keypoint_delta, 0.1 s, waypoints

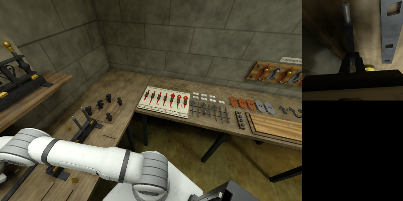R -801 740 114, -42 81 -42, 85 20 -49, 11. Base. Camera 774, 0 70 71, 100 0 0

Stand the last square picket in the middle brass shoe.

R548481507487501535466503545 B499500500
